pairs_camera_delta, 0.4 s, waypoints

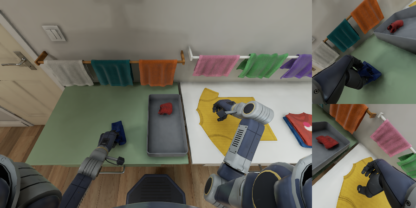R 324 57 675, 0 57 82, -9 -82 57, 37, tips 15 21 124, 21 73 125, 4 73 125, -13 73 122, -28 76 109. L -222 202 717, 2 31 95, -6 95 -31, 8, tips 17 -39 122, 21 -62 125, 4 -62 124, -13 -58 122, -28 -59 109. Base. Head 0 55. Camera 1559, 0 -57 -82

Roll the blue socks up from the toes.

R: grip=+1 thumb thumb_x=+0 thumb_y=+0 thumb_z=+0 index index_x=+0 index_y=-1 index_z=+0 middle middle_x=+0 middle_y=+0 middle_z=+0 ring ring_x=+0 ring_y=+0 ring_z=+0 little little_x=+0 little_y=-1 little_z=+0 | L: position x=-1 y=-15 z=-4 rotation rx=-14.7 ry=-1.1 rz=+0.7 grip=-8 thumb thumb_x=+1 thumb_y=-16 thumb_z=-7 index index_x=-1 index_y=+11 index_z=-3 middle middle_x=+1 middle_y=+5 middle_z=-2 ring ring_x=+0 ring_y=+1 ring_z=+0 little little_x=+0 little_y=+1 little_z=+0 | base forward=+0 left=+0 turn_left=+0.0
